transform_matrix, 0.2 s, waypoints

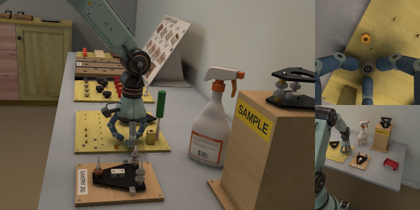R 501 -20 7, -1 0 -100, 17 99 0, 29, tips 0 -23 133, 19 11 132, -19 11 132. Base. Camera 204 -803 440, 41 84 -34, 91 -40 10
matrix: -0.986 0.169 -0.008 0.501 0.169 0.986 0.001 -0.020 0.008 -0.001 -1.000 0.007; gripper: 0.029; thumb: 0.000 -0.023 0.133; index: 0.019 0.011 0.132; middle: -0.019 0.011 0.132
base: 0.000 0.000 0.000

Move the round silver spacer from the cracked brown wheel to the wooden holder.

matrix: -0.986 0.169 -0.007 0.492 0.169 0.986 0.001 -0.031 0.007 -0.001 -1.000 0.027; thumb: 0.000 -0.022 0.132; middle: -0.020 0.011 0.132
